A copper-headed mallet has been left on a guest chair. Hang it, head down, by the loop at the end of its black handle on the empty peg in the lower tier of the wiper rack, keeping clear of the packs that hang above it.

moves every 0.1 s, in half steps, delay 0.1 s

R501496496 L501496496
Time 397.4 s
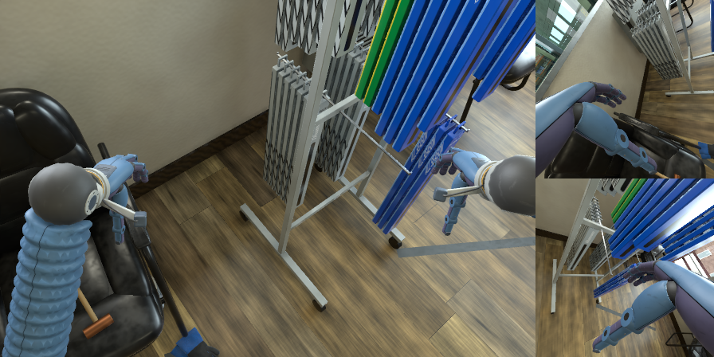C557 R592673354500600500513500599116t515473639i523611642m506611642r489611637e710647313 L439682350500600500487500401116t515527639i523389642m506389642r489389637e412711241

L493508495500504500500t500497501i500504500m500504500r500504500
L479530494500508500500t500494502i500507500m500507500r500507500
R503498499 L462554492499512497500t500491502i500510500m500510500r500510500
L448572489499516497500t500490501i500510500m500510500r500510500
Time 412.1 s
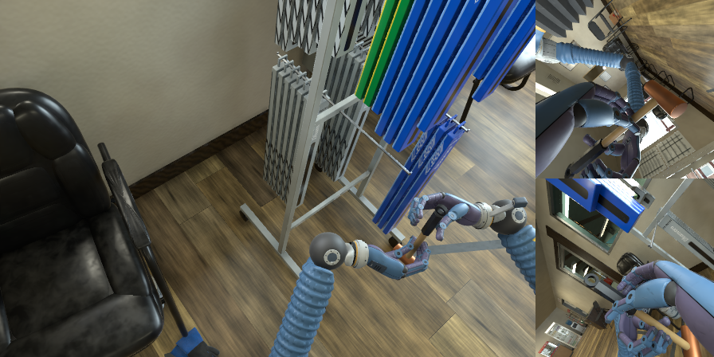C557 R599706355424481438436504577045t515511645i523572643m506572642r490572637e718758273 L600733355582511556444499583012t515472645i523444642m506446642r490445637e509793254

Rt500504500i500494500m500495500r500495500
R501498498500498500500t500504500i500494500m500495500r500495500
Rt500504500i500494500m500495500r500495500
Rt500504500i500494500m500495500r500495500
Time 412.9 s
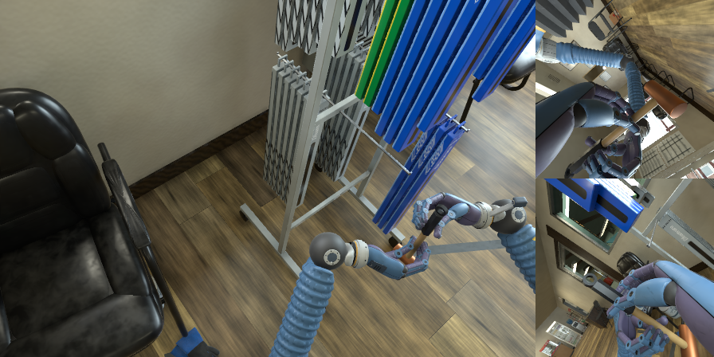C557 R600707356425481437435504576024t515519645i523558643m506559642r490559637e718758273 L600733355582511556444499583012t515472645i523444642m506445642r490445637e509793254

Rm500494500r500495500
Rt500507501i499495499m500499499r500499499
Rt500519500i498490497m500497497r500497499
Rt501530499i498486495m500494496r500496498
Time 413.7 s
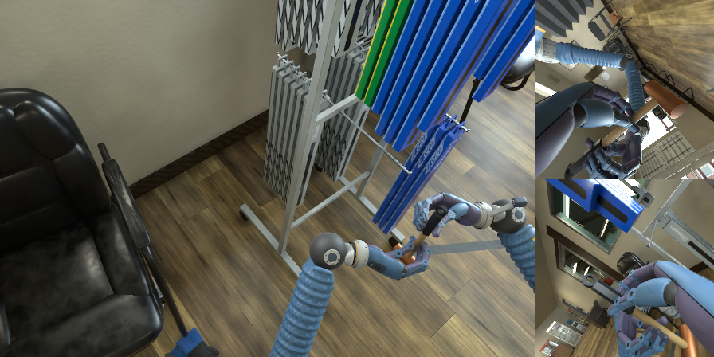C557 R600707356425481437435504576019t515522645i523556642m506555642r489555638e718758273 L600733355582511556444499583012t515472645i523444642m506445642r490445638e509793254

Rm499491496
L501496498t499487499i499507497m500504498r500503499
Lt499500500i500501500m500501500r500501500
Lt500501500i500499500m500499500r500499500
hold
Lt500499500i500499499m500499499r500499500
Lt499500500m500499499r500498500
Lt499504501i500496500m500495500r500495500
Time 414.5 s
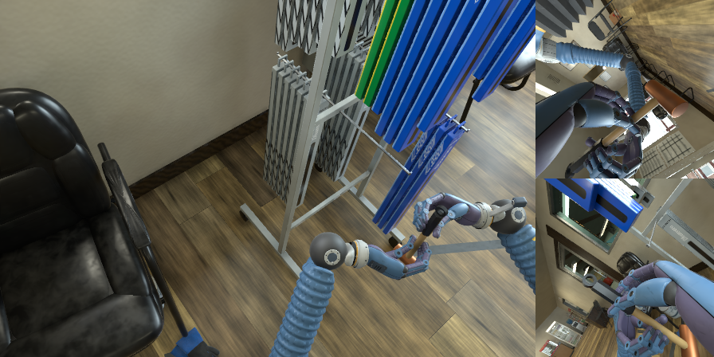C557 R600708356425481437435504576019t515521645i523556642m506555642r489555638e718758273 L600733355582511556444499583016t515474645i524442642m506443642r490444638e509793254

Lt500510500i499491500m500491500r500491500
Lt500513499i499490500m500489500r500489500
Lt500512499i500490500m500489500r500489500
Rr501493497 Lt500509499i500492500m500491500r500490500
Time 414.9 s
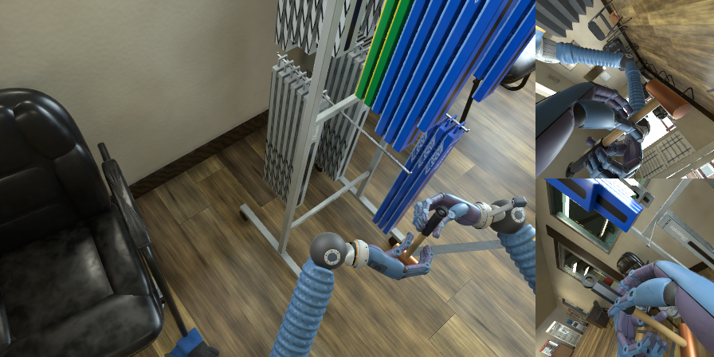C557 R600708356425481437435504576019t514521645i523556642m506555642r489555638e718758273 L600733355582511556444499583038t515486644i523432642m506433642r490432638e509793254

Lm500494500
hold
hold
R505496504500504500500 L491496495
R519498513500510500500 L481494487
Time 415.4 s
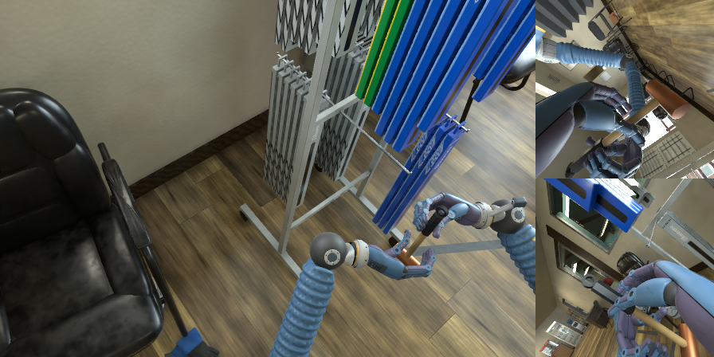C557 R600707356425481437435504576019t514521645i523556642m506555642r490555638e718758273 L600733355582511556444499583052t515492644i523425642m506425642r490424638e509793254

R530502522500520500500 L470492478501500498500
R534506528500530500500 L462488471
R531506526501536498500 L456484469501500498500
R525506520503540499500 L455480471503498497500
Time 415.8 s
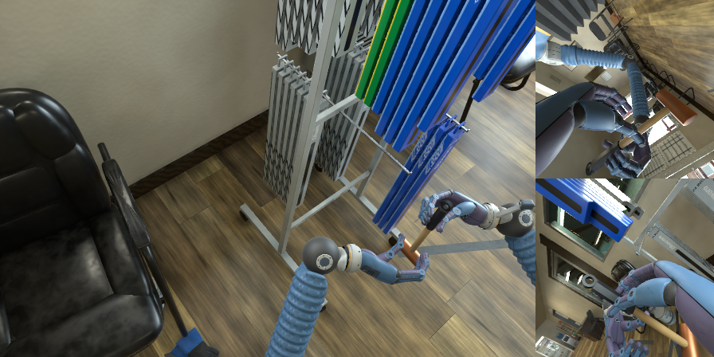C557 R605709361417481448446504584019t514521645i523556642m506555642r490555638e721759269 L595732351582511556444499583052t515492644i523425642m506425642r490424638e505794251

R518508515502540501500e536502460 L457474473505496493500
R510510512500540500500e539496465 L460468475505496491500
R505508508500540500500t504529498m500492496 L463460480508496490500
R500506506501538498500 L466458483509494488500
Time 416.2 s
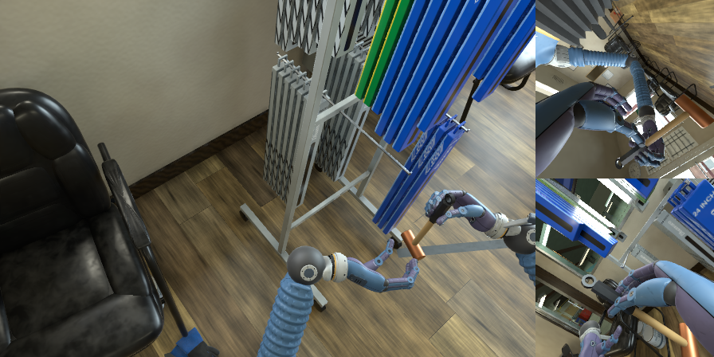C557 R609712367405482473472504596019t514521645i523556642m506554642r490555638e729759261 L586727346581506558442500581052t515492644i523425642m506425642r490424638e501794245

R499504504501532498500 L473462486508494490500
R497500501500522500500 L482474491507496494500
R496498499500514500500e540446513 L489482494504498495500
R492496499500510500500e548416531 L491486495502498494500
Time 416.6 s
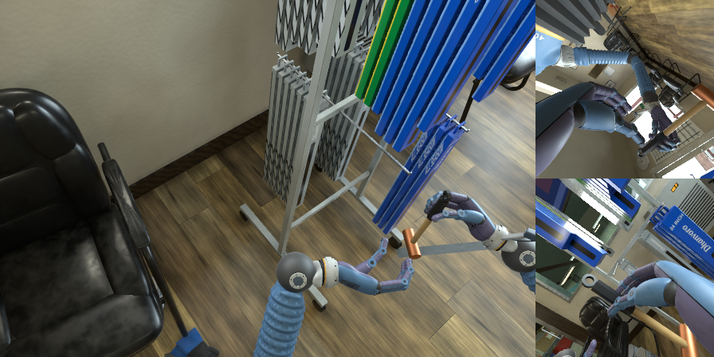C557 R609714369402482495495503600019t515521645i523556642m506555642r490555638e740751258 L580720343579498561439499579052t515492644i523425642m506425642r490424638e501795242

R496496499500510500500e557386541 L491484495501498496500
R497496497500510500500e553374546 L489486494503498497500
R499496497503512499500e543372546 L489484494503498497500
R500500500501520498500e528380547 L484478492505496493500
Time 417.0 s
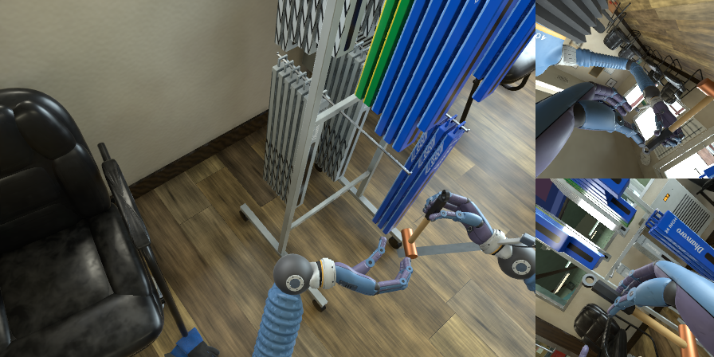C557 R608714369402481503502503600019t515521645i523556642m506554642r490555638e751730265 L578717343578495562438499578052t515492644i523425642m506425642r490424638e501795241

R499504504501530498500e513398545 L477464487508494490500
R494508504501536498500 L471458485509494488500
R492508505501538498500e483462539 L470454484509494488500e519506494
R490510505501538498500e476488536 L471456485509494488500
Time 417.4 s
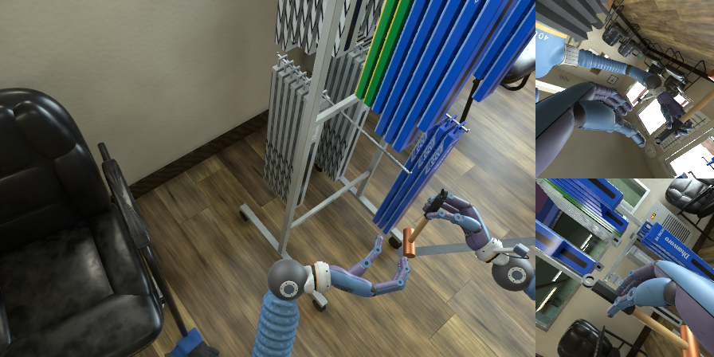C557 R608716371404481522522502598019t515521645i523556642m506554642r490555638e755709274 L574711341575487565435500576052t515492644i523425642m506425642r490424638e503796239

R490508505501540498500e469508533 L473458486509494488500
R488508504501540498500 L476464489508494490500
R485508505500538500500 L480468490507494492500
R485510505500538500500 L484476492505496493500e498502499
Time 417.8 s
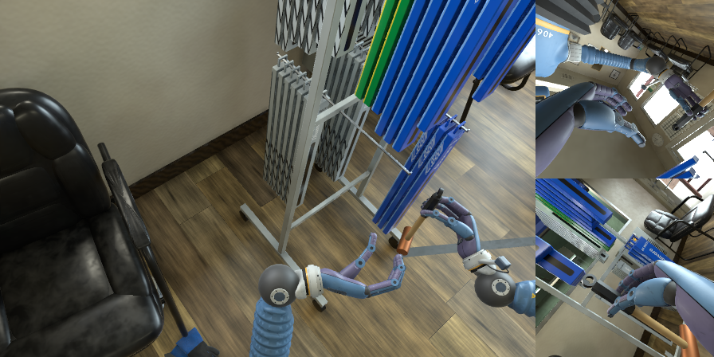C557 R608720374414483548549501587019t515521645i523556642m506554642r490555638e749709280 L568702339571478567432501573052t515492644i523425642m506425642r490424638e506797238

R486508508502540501500 L488482493e482498497
R486506508502536501500 L493490495e480496497
R486502508502530501500e446526535 L497492497503500499500e493498497
R490502505502524501500e458512531 Le499502497
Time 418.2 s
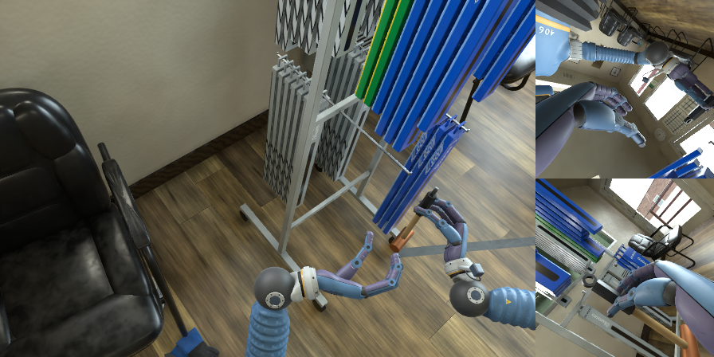C557 R607723377428483567568501573019t515521645i523556642m506554642r490555638e739717287 L566699338569475568430501572052t515492644i523425642m506425642r490424638e503797237

R492500504502516501500 L501498498
R495496502500510500500
Re489492513
Re494478515
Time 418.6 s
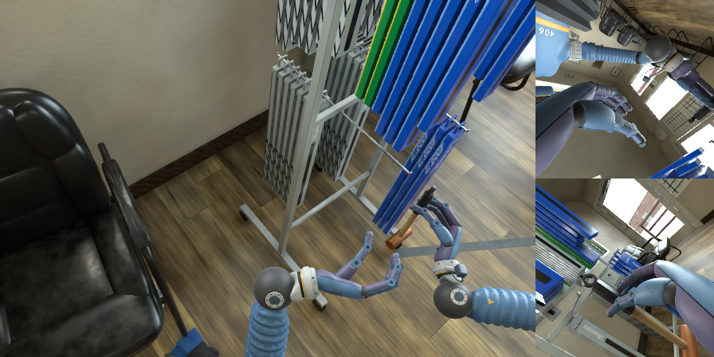C557 R606724379440483578579500561019t515521645i523556642m506554642r490555638e733719292 L565699338569474567430501572052t515492644i523425642m506425642r490424638e503797237

Rm500493497r500493497e496474516
hold
hold
hold
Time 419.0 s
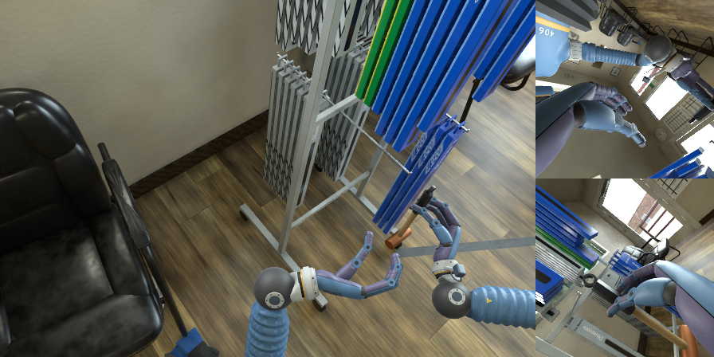C557 R605724379440483578579500561019t515521645i523556642m506554642r489554638e732715294 L565699338569474567430501572052t515492644i523425642m506425642r490424638e503797237

hold
hold
L501496496
R503494499 L503496497
hold
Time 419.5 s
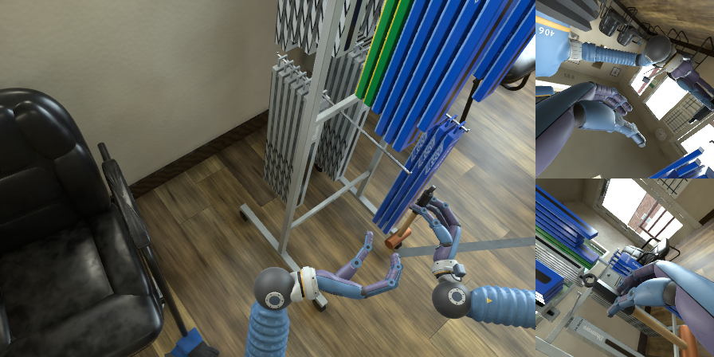C557 R605724379440483578579501561019t515521645i523556642m506555642r489554638e732715294 L565699337569474567430501572052t515492644i523425642m506425642r490424638e503797237

hold
R498494499
R492492504
R486490510
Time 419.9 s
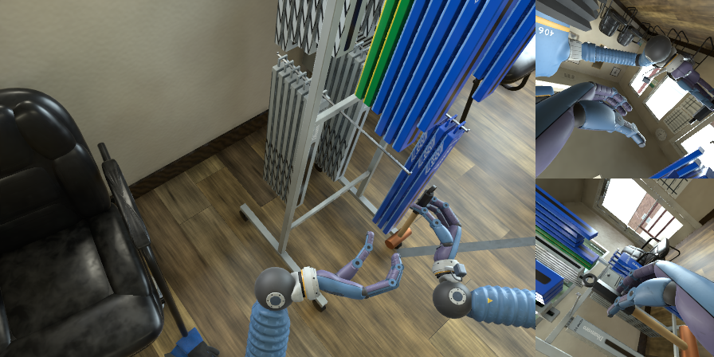C557 R606724379440483578579501561019t515521645i523556642m506555642r489554638e732715294 L566699337569474567430501572052t515492644i523425642m506425642r490424638e503797237

R480490514
R475490514e473496520
R475490516
R478490519
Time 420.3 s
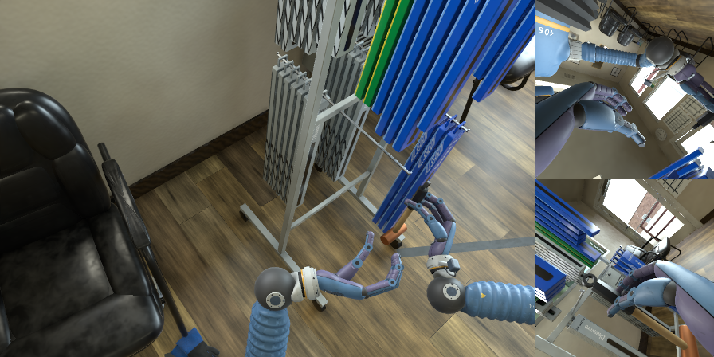C557 R602724381440483578579501561019t515521645i523556642m506555642r489554638e729714297 L566699337569474567430501572052t515492644i523425642m506425642r490424638e503797237

R481494516
R486492514
R491492512
R492492510
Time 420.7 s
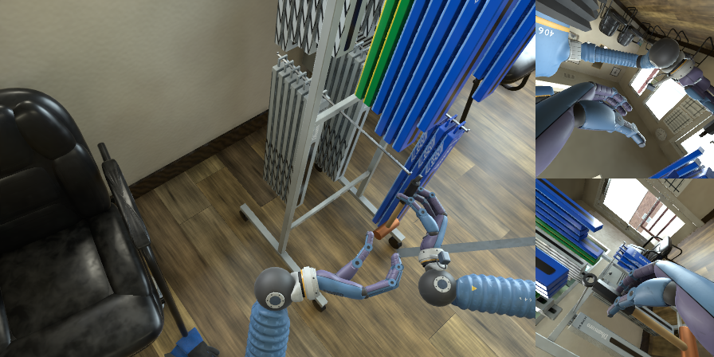C557 R598723386440483578579501561019t516521645i523556642m506554642r489554638e724714300 L566699338569474567430501572052t515492644i523425642m506425642r490424638e503797237

R492494510
R492494510
R493494508e487490512
R493494506e488480515
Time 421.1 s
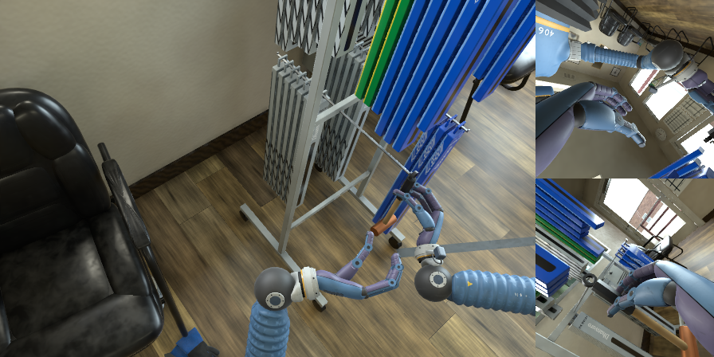C557 R596723388440483578579501561019t515521645i523556642m506554642r489554638e722714301 L566699337569474567430501572052t515492644i523425642m506425642r490424638e503797237

R493494506e487474517
R496494505e488476515
R497494503e492486510
Re494496504
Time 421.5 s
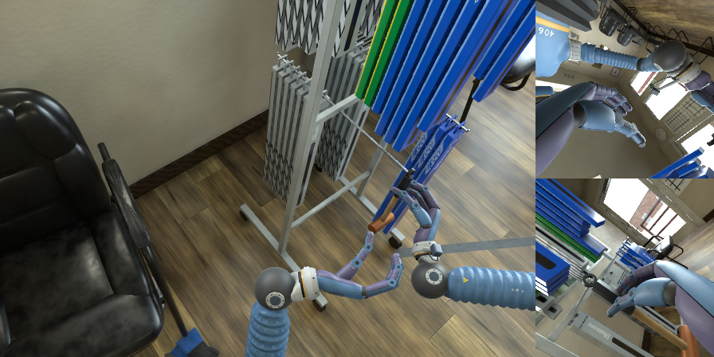C557 R594723390440483578579501561019t515521645i523556642m506554642r489554638e720709304 L566699337569474567430501572052t515492644i523425642m506425642r490424638e503797237

hold
hold
hold
R499496504r501492496
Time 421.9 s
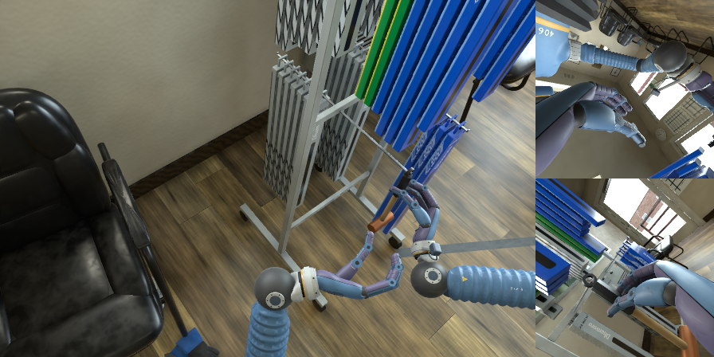C557 R594723390440483578579501561019t515521645i523556642m506554642r489554638e720709305 L566699337569474567430501572052t515492644i523425642m506425642r490424638e503797237

R497496509
R491498512
R489498513
R488500515
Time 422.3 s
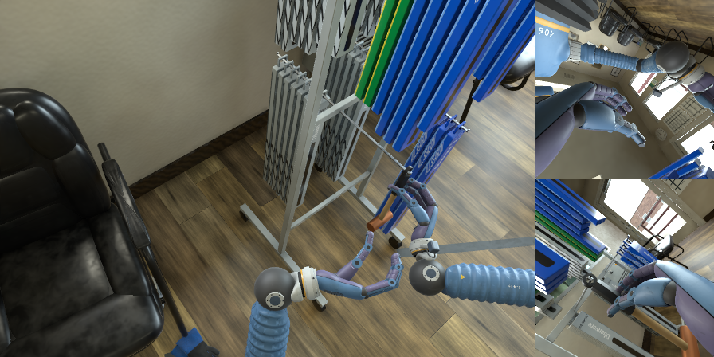C557 R593723392440483578579500561019t516521645i523556642m506554642r490554638e719709306 L566699337569474567430501572052t515492644i523425642m506425642r490424638e503797237

R488498515
R489498511
R492498510
R496500505
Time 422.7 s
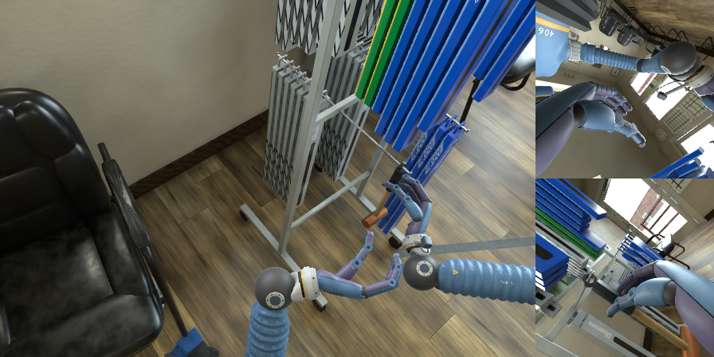C557 R590724395440483578579500561019t516521645i523556642m506554642r490554638e715709307 L566699338569474567430501572052t515492644i523425642m506425642r490424638e503797237

R499500502
hold
hold
hold
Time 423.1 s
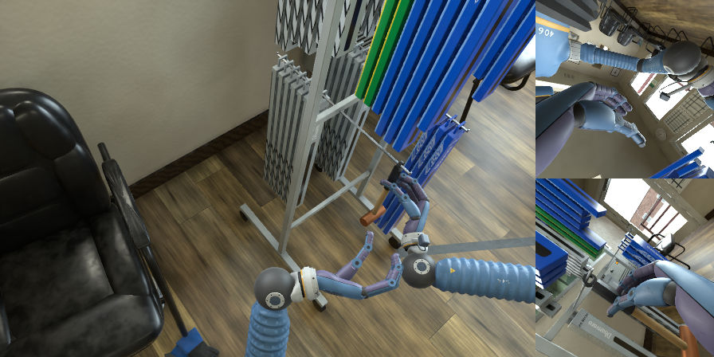C557 R590725396440483578579500561019t516521645i523556642m506554642r490554638e714710308 L566699337569474567430501572052t515492644i523425642m506425642r490424638e503797237

hold
hold
R503498499t501529498m499494498r500493497
R503500499
hold
hold
R501496498500500500500
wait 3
Rt500517500i498490496m500496498r500495498
Rt500503500i500498499m500499499r500499500
Rt500499500i500501500m500501500r500501500
hold
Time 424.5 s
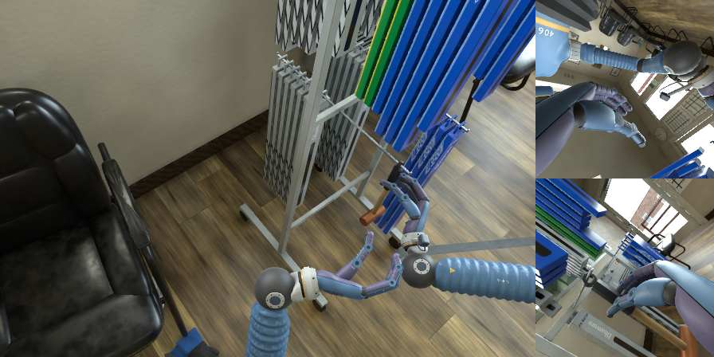C557 R590725396440483578579500561020t516520645i523556642m506554643r489554638e714710308 L566699337569474567430501572052t515492644i523425642m506425642r490424638e503797237

R503496499t501500500i500501500m500501500r500501499
Rt501500500m500501500r500501499
Rt500497500i500504500m500504500r500504499
Rt499492499i500509499m500509499r500510499
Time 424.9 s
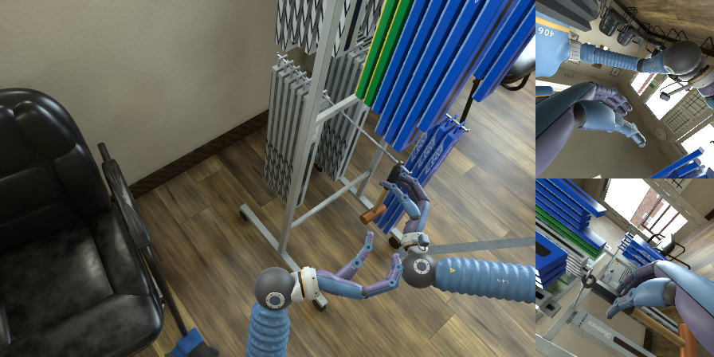C557 R590725397440483578579500561024t516518645i524558642m506557643r489557638e714710308 L566699337569474567430501572052t515492644i523425642m506425642r490424638e503797237

Rt499488499i500512500m500514499r500513499
Rt499488499i500512500m500514499r500513500
Rt500493499r500509500
Rt500499500i499504500
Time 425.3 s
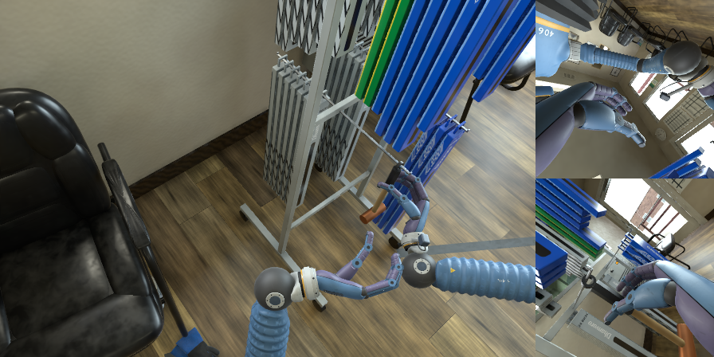C557 R590725397440483578579500561050t515506644i524571642m506571642r489571637e714710308 L566699337569474567430501572052t515492644i523425642m506425642r490424638e503797237

R505498493t500502500
R510500485
R521504473t500502500
R532506461
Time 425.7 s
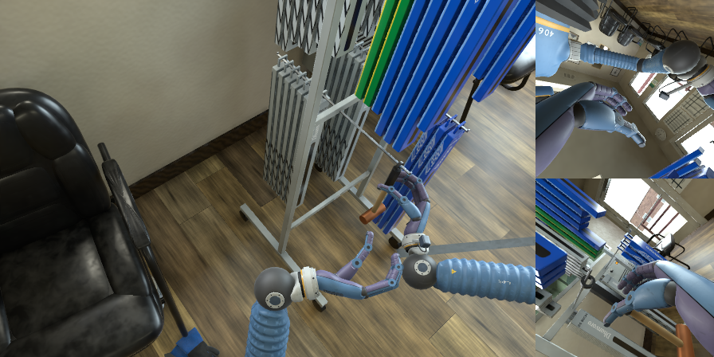C557 R590725396440483578579500561054t515506644i523575642m506575642r489576637e715710307 L566699337569474567430501572052t515492644i523425642m506425642r490424638e503797237

R541508447t500501500
R547508436
R551512431
R554512430
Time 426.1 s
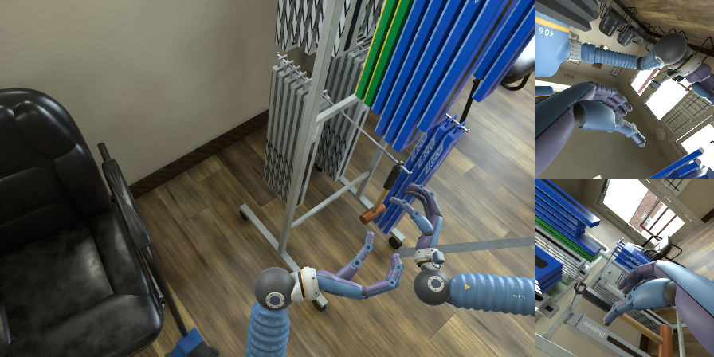C557 R598728385440483578579500561052t515508644i523575642m506575642r489576637e724711301 L566699337569474567430501572052t515492644i523425642m506425642r490424638e503797237

R549512437
R537506452e534500472
R523504468
hold
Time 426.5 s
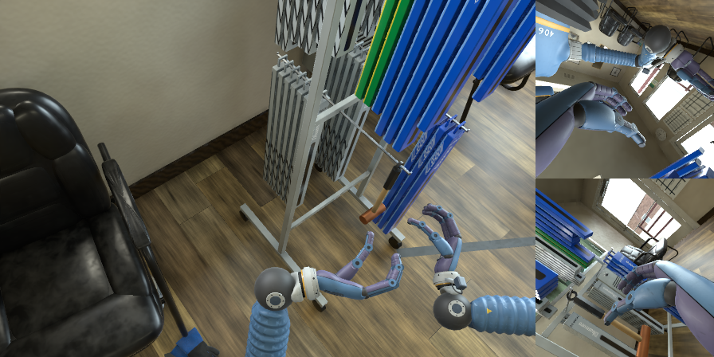C557 R608731373440483578579500561052t515508644i523575642m506575642r489576637e734713293 L566699337569474567430501572052t515492644i523425642m506425642r490424638e503797237

hold
R500496500
hold
hold
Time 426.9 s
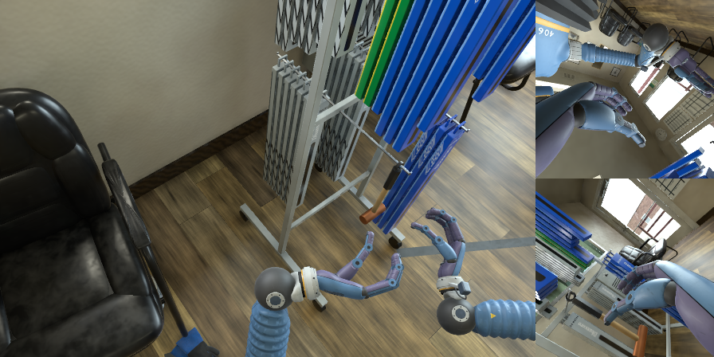C557 R609731371440483578579500561052t515508644i523575642m506575642r489576637e735712292 L566699337569474567430501572052t515492644i523425642m506425642r490424638e503796237

hold
hold
hold
hold
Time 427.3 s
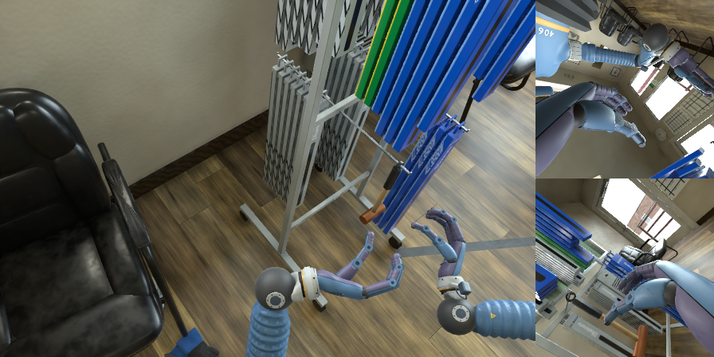C557 R609731371440483578579500561052t515508644i523575642m506575642r489576637e735712292 L566699337569474567430501572052t515492644i523425642m506425642r490424638e503796237

hold
hold
hold
hold
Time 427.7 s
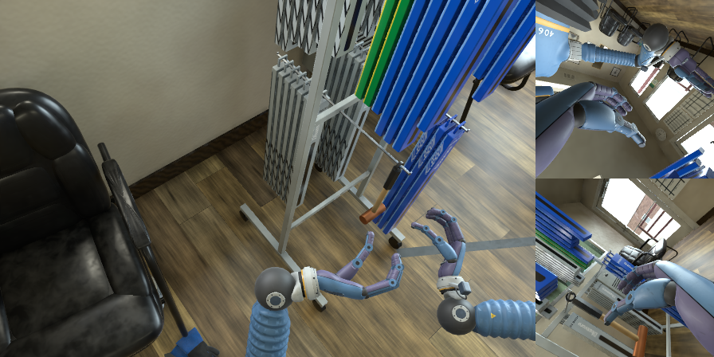C557 R609731371440483578579500561052t515508644i523575642m506575642r489576637e735712292 L566699337569474567430501572052t515492644i523425642m506425642r490424638e503796237

done
